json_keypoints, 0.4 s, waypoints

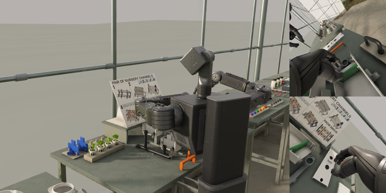R 522 -380 1054, 13 5 -99, 93 34 14, 20, tips 12 23 105, 20 56 105, 5 56 105, -8 34 55, -18 33 49. L 392 -269 936, -1 -7 -100, -35 93 -6, 20, tips 12 -23 104, 20 -55 105, 5 -55 105, -8 -34 55, -18 -33 50. Base. Camera -983 931 1545, 83 -50 -24, -51 -86 2
{"right": {"points": [506.6, -386.7, 1172.6, 503.7, -387.1, 1051.0, 540.6, -373.7, 1056.6], "thumb": [12.3, 23.4, 104.6], "index": [20.0, 55.7, 105.2], "middle": [5.5, 55.7, 105.0], "ring": [-8.5, 33.8, 55.4], "little": [-18.2, 33.1, 49.5]}, "left": {"points": [393.2, -260.9, 1055.5, 385.0, -250.8, 934.5, 399.0, -288.0, 937.0], "thumb": [12.2, -23.0, 104.3], "index": [19.9, -55.4, 105.4], "middle": [5.1, -55.3, 105.4], "ring": [-8.1, -34.0, 55.2], "little": [-17.7, -33.0, 50.1]}, "base": [0.0, 0.0, 0.000]}

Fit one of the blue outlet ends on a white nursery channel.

{"right": {"points": [507.0, -386.0, 1178.5, 504.2, -386.4, 1057.0, 540.8, -373.1, 1062.5], "thumb": [12.4, 23.5, 104.6], "index": [20.0, 55.8, 105.2], "middle": [5.5, 55.7, 104.9], "ring": [-8.5, 33.9, 54.7], "little": [-18.0, 33.1, 49.5]}, "left": {"points": [392.8, -260.6, 1061.6, 384.5, -250.4, 940.6, 398.5, -287.7, 943.1], "thumb": [12.2, -23.1, 104.3], "index": [19.9, -55.5, 105.4], "middle": [5.1, -55.0, 105.0], "little": [-17.4, -33.1, 50.5]}}
